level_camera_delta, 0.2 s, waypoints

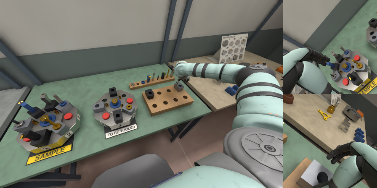R 316 472 557, -7 98 19, 95 0 33, 57, tips 13 5 105, 20 74 105, 5 74 105. L -391 158 42, 0 100 0, 33 0 -95, 81, tips 13 10 103, 18 -89 104, 3 -90 105. Base. Head -19 44. Camera 1433, 2 74 67, 100 -2 0

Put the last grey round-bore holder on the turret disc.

R499500500501499500500t500500500i500500500m500500500 L499500500500500500500
